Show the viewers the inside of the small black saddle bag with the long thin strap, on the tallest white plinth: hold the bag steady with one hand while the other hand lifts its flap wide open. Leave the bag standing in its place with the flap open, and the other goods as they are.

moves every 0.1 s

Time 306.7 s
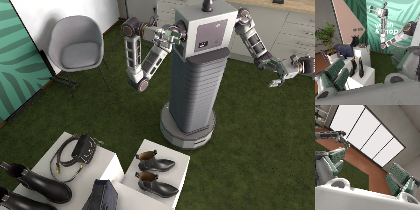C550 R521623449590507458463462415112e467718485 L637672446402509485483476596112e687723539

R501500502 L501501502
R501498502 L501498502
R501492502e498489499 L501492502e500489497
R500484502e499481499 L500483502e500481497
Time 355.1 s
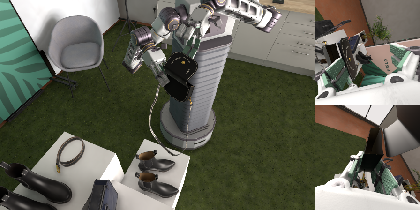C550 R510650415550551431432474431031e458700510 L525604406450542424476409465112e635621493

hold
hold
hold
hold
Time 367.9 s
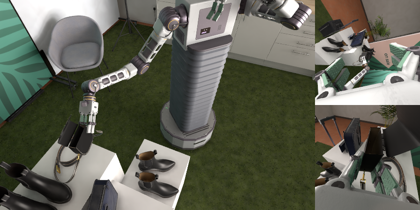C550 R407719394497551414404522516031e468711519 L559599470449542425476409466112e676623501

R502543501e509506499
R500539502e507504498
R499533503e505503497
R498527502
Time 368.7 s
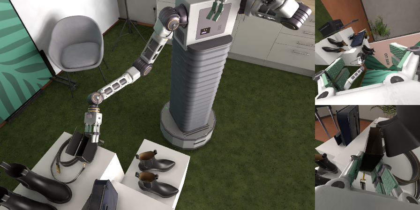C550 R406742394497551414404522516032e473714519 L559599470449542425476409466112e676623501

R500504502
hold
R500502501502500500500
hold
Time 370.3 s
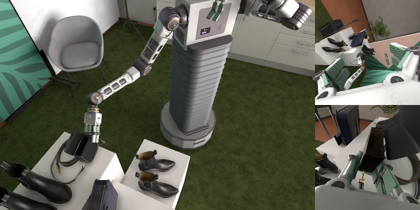C550 R406742394498551414404524516036e472714519 L559599470449542425476409466112e676623501

R501500501
R501500501500500501505
R501500501
R500500502500500500504
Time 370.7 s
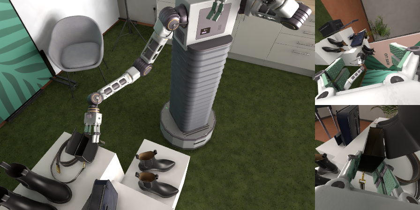C550 R406742394498551414404523516040e473714519 L559599470449542425476409466112e676623501

hold
R501500501500500500505
R501500501
R501499501500500500511
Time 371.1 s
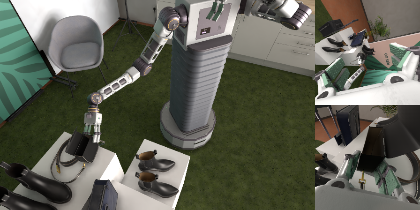C550 R406742394498551414404523516052e473714519 L559599470449542425476409466112e676623501

hold
R500500502500500500504
R502497509502500501500
R505492519504500500504
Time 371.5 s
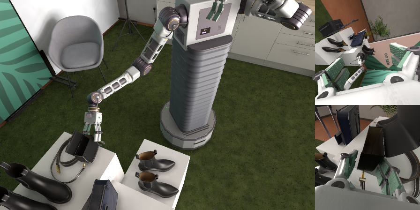C550 R406741396498553415404522516064e472714520 L559599470449542425476409466112e676623501

R507485531505500500500
R508477540506499499507
R509470543506498499500e496499529
R509467542506498499506e495497526
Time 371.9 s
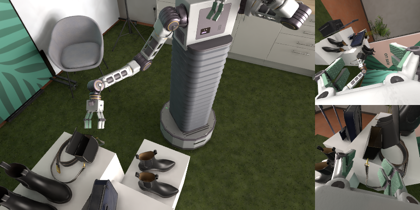C550 R409731412499560420404522517075e472715533 L559599470449542425476409466112e676623501

R508468538505498499500e494495523
R507471534505498498500e493494519
R505477526504498499500
R504484518503499499500
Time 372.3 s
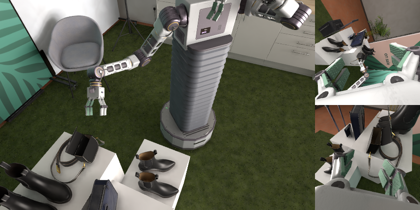C550 R411720424501565424404522517078e471713542 L559599470449542425476409466112e676623501

R502491511
R501496505
R501499502500499500500
hold
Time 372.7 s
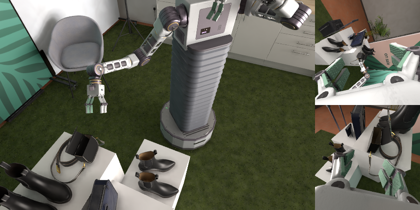C550 R412718426502565424404522517079e470713543 L559599470449542425476409466112e676623501

hold
hold
hold
hold
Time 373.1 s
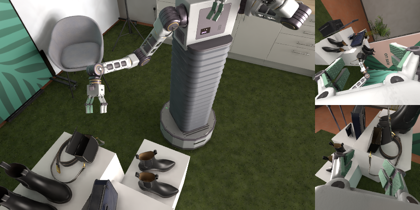C550 R412718426502565424404522517079e470713543 L559599470449542425476409466112e676623501

hold
hold
hold
hold
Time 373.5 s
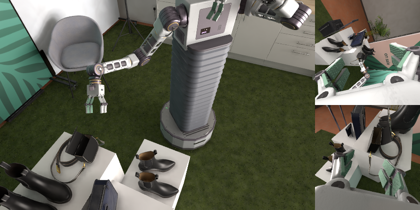C550 R411718426502565424404522517079e470713543 L559599470449542425476409466112e676623501

done
